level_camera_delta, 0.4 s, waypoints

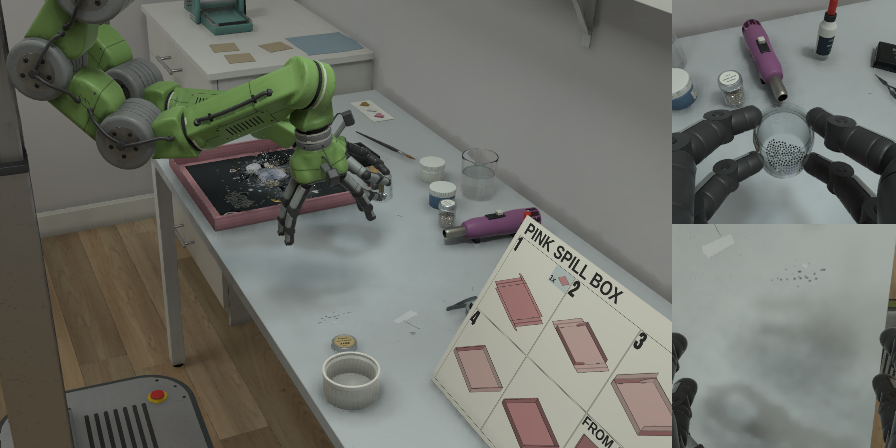R -8 735 1371, 13 99 5, -93 14 -35, 126, tips 18 -74 147, 18 74 146, -18 74 147, -18 -74 147. L 91 764 1582, 84 54 0, 0 0 -100, 29, tips 18 22 146, 18 -23 146, -18 -22 146, -18 22 146. Base. Camera 1651, 1 48 88, 100 -1 0

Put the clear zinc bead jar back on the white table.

R502502494501500500500t500501499m500500499r500500499 L502501494501500500486t500485494i501523491m501520493r501479492 B487410420
